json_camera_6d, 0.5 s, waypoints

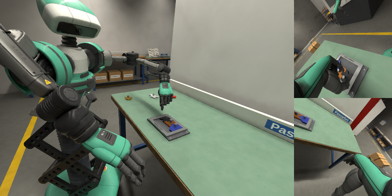R -77 191 353, -3 92 38, 100 5 -3, 96, tips 15 -12 123, 21 106 124, 4 106 125, -13 107 122, -28 104 102. L 85 48 779, -3 92 38, -3 -38 92, 20, tips 15 -23 124, 15 -71 126, 7 -44 70, -10 -40 62, -21 -39 57. Base. Camera 424, 3 -93 -38
{"right": {"position": [-0.077, 0.191, 0.353], "rotation": [0.044, -0.377, 0.925, 0.999, 0.046, -0.028], "gripper": 0.096, "thumb": [0.015, -0.012, 0.123], "index": [0.021, 0.106, 0.124], "middle": [0.004, 0.106, 0.125], "ring": [-0.013, 0.107, 0.122], "little": [-0.028, 0.104, 0.102]}, "left": {"position": [0.085, 0.048, 0.779], "rotation": [-0.999, -0.017, -0.038, -0.028, -0.380, 0.924], "gripper": 0.020, "thumb": [0.015, -0.023, 0.124], "index": [0.015, -0.071, 0.126], "middle": [0.007, -0.044, 0.070], "ring": [-0.010, -0.040, 0.062], "little": [-0.021, -0.039, 0.057]}, "base": [0.000, 0.000, 0.000]}

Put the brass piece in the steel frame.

{"right": {"position": [-0.077, 0.191, 0.353], "rotation": [0.044, -0.376, 0.926, 0.998, 0.047, -0.028], "gripper": 0.096, "thumb": [0.015, -0.012, 0.123], "index": [0.021, 0.106, 0.124], "middle": [0.004, 0.106, 0.125], "ring": [-0.013, 0.107, 0.122], "little": [-0.028, 0.104, 0.102]}, "left": {"position": [-0.041, -0.016, 0.926], "rotation": [-0.834, -0.238, 0.497, 0.550, -0.307, 0.777], "gripper": 0.019, "thumb": [0.015, -0.023, 0.124], "index": [0.015, -0.071, 0.126], "middle": [0.006, -0.044, 0.073], "ring": [-0.010, -0.040, 0.065], "little": [-0.022, -0.039, 0.059]}, "base": [0.000, 0.000, 0.000]}
